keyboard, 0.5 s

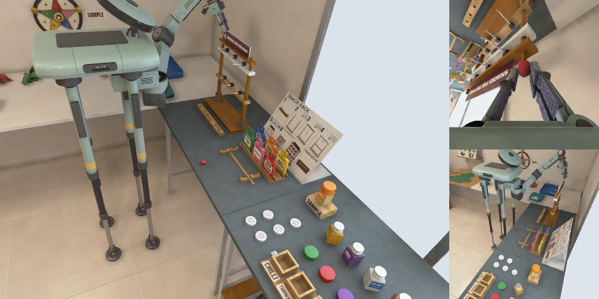R 45 496 1729, 48 87 -12, 25 0 97, 23. Base. Camera 1772, 6 62 78, 100 -9 0

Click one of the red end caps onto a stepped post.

> f5 w1 x22
